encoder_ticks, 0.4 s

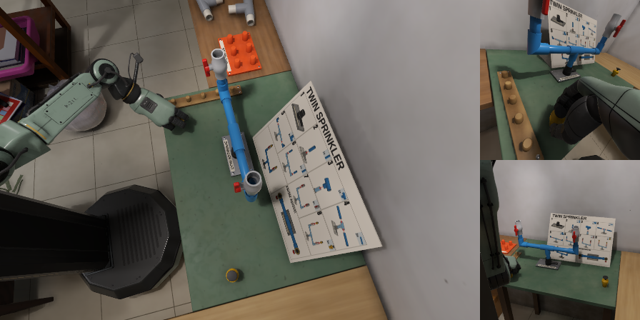R joints -46 4 76 -42 -75 117, 495 234 41, 26 17 -95, 57 -82 0, 28, tips 20 32 148, 31 80 149, 9 78 150, -13 48 78. Torso joints 840. Base. Camera 595 -270 821, 8 34 -94, 96 -28 -2
1520,2091,2912,1575,1191,3380,28,20,32,148,31,80,149,9,78,150,-13,48,78,840,0,0,2048

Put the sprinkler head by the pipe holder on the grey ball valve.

1520,2082,2966,1582,1157,3350,13,20,41,146,30,75,148,8,71,148,-13,48,73,840,0,0,2048
